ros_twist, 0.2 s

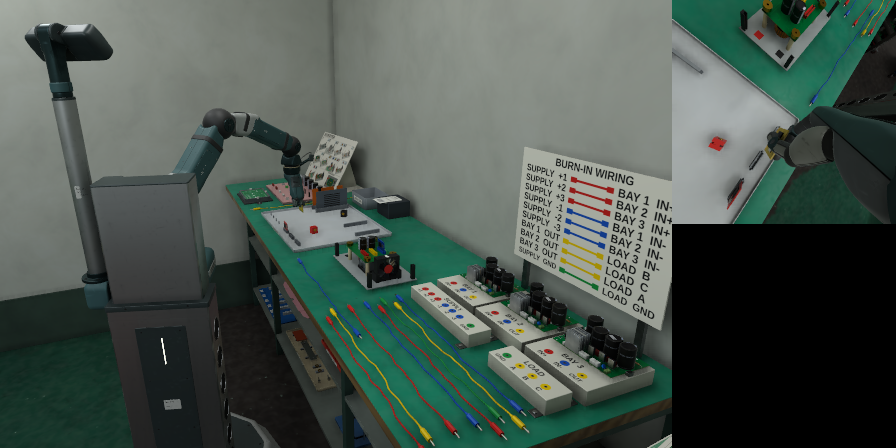R 535 -353 961, 58 14 -80, -78 -17 -60, 0, tips 41 59 112, 21 44 119, 6 35 74. Base. Camera -1343 -415 1527, 94 -5 -33, -6 -100 -3

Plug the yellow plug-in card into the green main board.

twist: {linear: {x: -0.197, y: -0.156, z: 0.001}, angular: {x: 0.06, y: 0.02, z: -0.03}}
gripper: {position: 0.000}
thumb: {thumb_x: 0.000, thumb_y: 0.000, thumb_z: 0.000}
index: {index_x: 0.000, index_y: 0.000, index_z: 0.000}
middle: {middle_x: 0.000, middle_y: 0.000, middle_z: 0.000}
cmd_vel: {linear: {x: 0.000, y: 0.000}, angular: {z: 0.00}}
